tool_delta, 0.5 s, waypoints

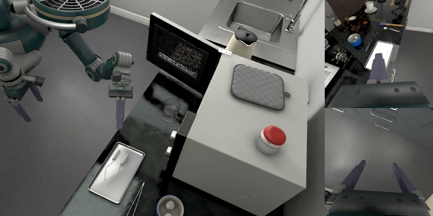R -373 712 555, 10 99 7, -15 8 -98, 80. L -60 684 488, 5 58 -82, -100 4 -3, 0. Camera 843, 10 76 65, 99 -13 0

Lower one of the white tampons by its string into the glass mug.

R500500500 L454545660471506513517
